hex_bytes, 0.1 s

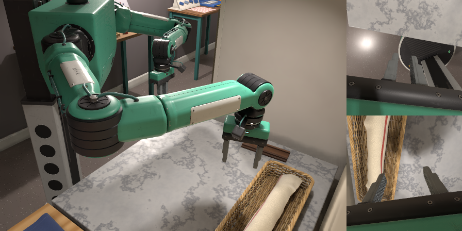R 196 515 642, 0 100 0, -96 0 28, 72. L -30 588 1158, 2 100 1, -59 2 -80, 22. Camera 726, 1 51 86, 100 -3 0

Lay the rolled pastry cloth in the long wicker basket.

done
